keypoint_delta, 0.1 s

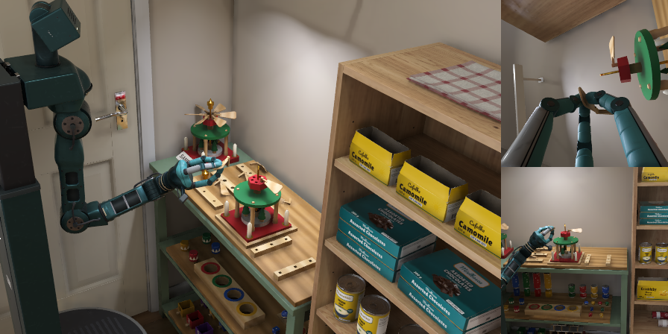R -63 950 1667, 94 -33 5, 18 62 76, 0, tips 0 -6 151, 9 5 152, -6 3 151. Base. Camera 1193, 2 50 87, 100 -4 0

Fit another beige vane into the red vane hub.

R552504459496486495501514529t500520487i472484478m526485478 B500500500
